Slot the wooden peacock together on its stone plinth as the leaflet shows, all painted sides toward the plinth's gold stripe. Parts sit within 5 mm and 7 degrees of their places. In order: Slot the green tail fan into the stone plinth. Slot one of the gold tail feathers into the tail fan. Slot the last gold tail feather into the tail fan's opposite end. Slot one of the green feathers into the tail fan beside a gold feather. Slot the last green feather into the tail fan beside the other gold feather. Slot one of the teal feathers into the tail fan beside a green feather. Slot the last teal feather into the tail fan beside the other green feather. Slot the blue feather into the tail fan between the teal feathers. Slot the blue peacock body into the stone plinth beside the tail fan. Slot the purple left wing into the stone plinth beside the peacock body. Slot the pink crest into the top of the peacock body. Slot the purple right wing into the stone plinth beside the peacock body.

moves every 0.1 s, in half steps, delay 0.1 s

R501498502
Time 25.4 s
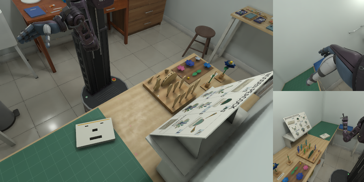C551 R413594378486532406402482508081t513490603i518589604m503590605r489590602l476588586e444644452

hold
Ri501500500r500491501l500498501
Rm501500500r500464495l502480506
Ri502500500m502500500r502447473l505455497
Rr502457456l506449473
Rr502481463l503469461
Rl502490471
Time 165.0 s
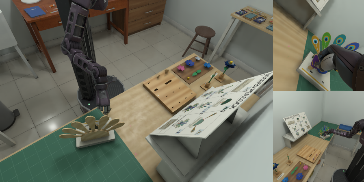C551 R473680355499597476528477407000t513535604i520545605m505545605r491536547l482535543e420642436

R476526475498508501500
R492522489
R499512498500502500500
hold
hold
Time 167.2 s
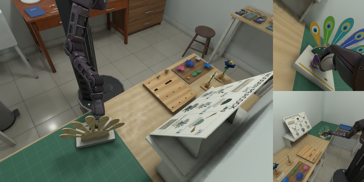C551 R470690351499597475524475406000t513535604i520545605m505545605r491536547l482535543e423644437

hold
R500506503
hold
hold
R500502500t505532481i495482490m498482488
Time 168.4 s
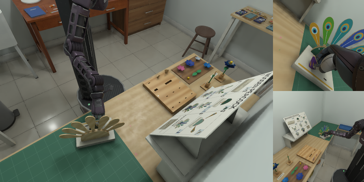C551 R471685352500597475524476406015t513526604i520553605m505554605r491534548l482534543e421643437

R548418551508490491500r500500503e480486490
R562428563510490493500r500500502l501499502
R574444572510490493500l501499503
R580454577508490491500r500500502
R584464582508490491500r500500502
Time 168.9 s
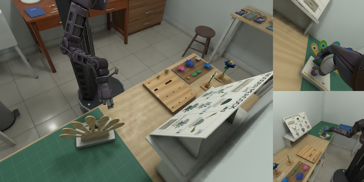C551 R482669365507598481530480407023t513522604i520557605m505557605r492534553l482533548e419642436

R583472585510490493500l500500501
R583482585510492493500r500500502l500500501
R583488585508492491500
R585496587509490488500e549518518
R585502587507490490500e547518522
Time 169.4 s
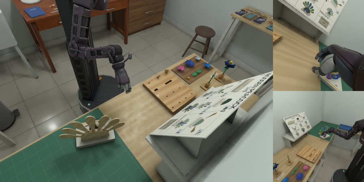C551 R503662386515598489535484408023t513522604i520557605m505557605r492534555l482533550e430647440

R582508586507490490500
R580514587508490487500
R579520589508490487500
R577526587508492487500
R576532585505492486500
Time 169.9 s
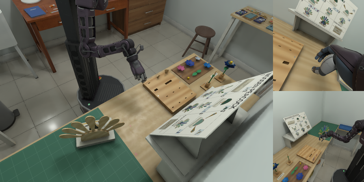C551 R524665407526597497541486410023t513522604i520557605m505557605r492534556l482533550e442652448

R575540587506490485500
R571546585505490484500e520508533
R567550583505490484500e511502504
R559558576505492484500e508500501
R553562568505492484500e510500507
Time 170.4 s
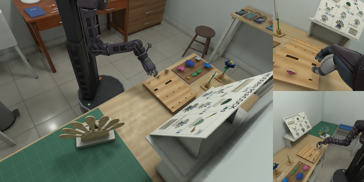C551 R544676430539592504547485413023t513522604i520557605m505557605r492534556l482533550e450655458

R540556553505494486500e509500506
R526550535503496490500e507500502
R515546516e505498494
R509544506e506496488
R504528502e505496486
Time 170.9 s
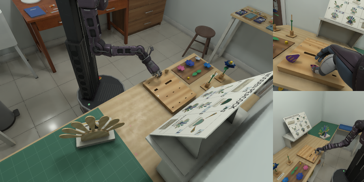C551 R552689440546588508549483414023t513522604i520557605m505557605r492534556l482533550e452655459

R501512502e501498494
hold
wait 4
R498498501
hold
hold
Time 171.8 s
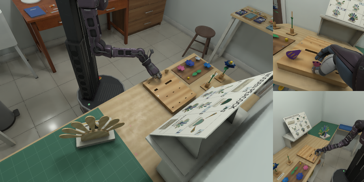C551 R553692440546588508548483414023t513522604i520557605m505557605r492534556l482533550e453654457

R500500500
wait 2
Rt500504500i500495500m500495500
hold
Rt500504500i500495500m500495500
Rt500504500i500495500m500495500
Ri500495500m500495500
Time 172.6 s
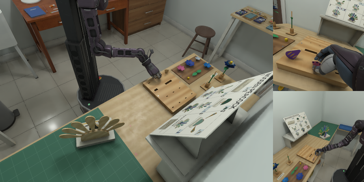C551 R553693440546588508548483414013t513526604i520552605m505552605r492534556l482533550e453654457

Rt500504500i500495500m500495500
Rt500504500i500494500m500495500
Rt500504500i500494500m500495500
Rt500504500m500499499
Rt500501500i499498499m500498499
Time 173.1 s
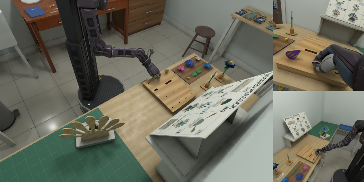C551 R553692440546588508548483414002t513530605i521544606m505546606r492534556l482533550e453654457

Rt502517493i497491496m499491495r500500499l500500499
Rt504532482i495483491m498483490r500500497l501500498
Rt507539472i493478487m498478485
Rt507538473l501501498
Ri494477487r500500498l501500498
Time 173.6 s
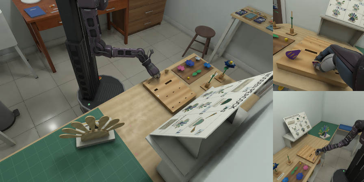C551 R553693440546588508548483414000t513534603i520543605m506544605r492534553l482533548e453654457

Rr500500498l500500498
Rr500500498l500500498
hold
Rt506536474m498478485r500500498l500500498
hold
hold
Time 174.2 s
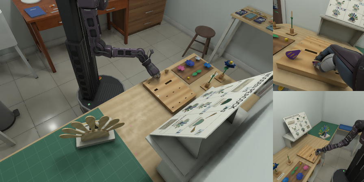C551 R553693440546588508548483414000t512534603i520544606m505545605r492533549l482533544e453654457

Rr500501498l500501499
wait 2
R500488503
R500468503
R491446494500504500500
R475432484501512502500
